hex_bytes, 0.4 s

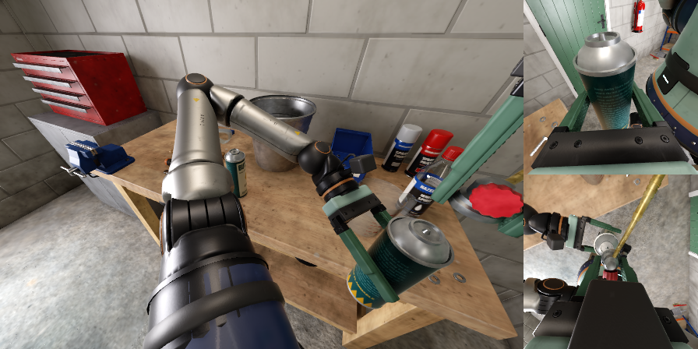R 195 120 104, 0 100 0, 64 0 -77, 36. L 202 270 99, 41 32 -85, -90 0 -44, 65. Camera 1361, 0 63 77, 100 0 0

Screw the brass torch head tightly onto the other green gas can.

80D7F88088007F7876ADD85281F8497B17FE8204DA
